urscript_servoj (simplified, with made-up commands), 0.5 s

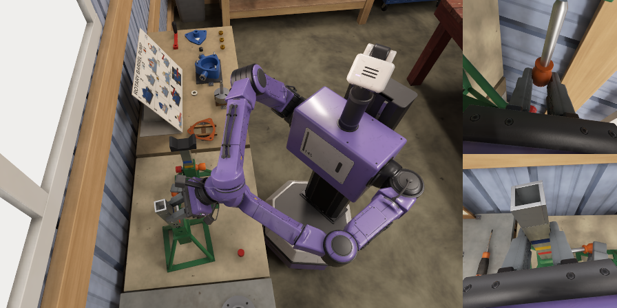R joints 144 6 46 73 73 88 52, 659 -137 323, 66 -43 -62, -48 -87 9, 30. L joints 85 3 94 80 -144 -32 -19, 587 -252 186, 58 -78 -21, 19 -12 97, 25. Torso joints 605. Base. Camera 743 238 1114, -35 -43 -83, -75 66 -3
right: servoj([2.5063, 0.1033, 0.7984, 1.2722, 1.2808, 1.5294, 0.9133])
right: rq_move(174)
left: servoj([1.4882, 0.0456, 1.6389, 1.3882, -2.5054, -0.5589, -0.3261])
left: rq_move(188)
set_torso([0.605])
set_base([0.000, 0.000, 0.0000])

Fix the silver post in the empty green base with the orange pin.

right: servoj([2.5396, 0.1797, 0.7660, 1.5684, 1.1408, 1.4004, 1.2981])
right: rq_move(202)
left: servoj([1.4759, 0.0649, 1.6466, 1.4036, -2.5305, -0.5491, -0.3223])
left: rq_move(255)
set_base([0.000, 0.000, -0.0004])
